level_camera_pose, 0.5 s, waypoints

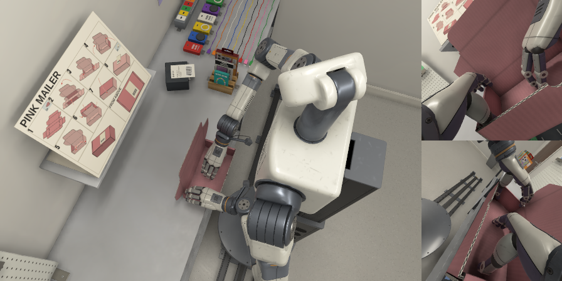R 41 1347 498, -8 100 1, -40 -2 -92, 96, tips 15 -10 122, 21 106 124, 4 106 126, -13 107 122, -28 105 102. L -30 1311 350, -50 85 14, 78 52 -34, 82, tips 15 -1 124, 21 -94 125, 4 -104 123, -13 -96 122, -28 -96 107. Base. Camera 2122, 1 91 42, 100 -1 0
R510837375492600501460498408096t500500500i500500500m500500500r500500500l500500500 L493828337450585514578552466082t500500500i500500500m500500500r500500500l500500500 B500500500

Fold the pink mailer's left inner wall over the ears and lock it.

R511839376494600503460500408086t498503500m501489502 L493832336455589511582546466080t498499500i500504501m500504503r500504500l500503501
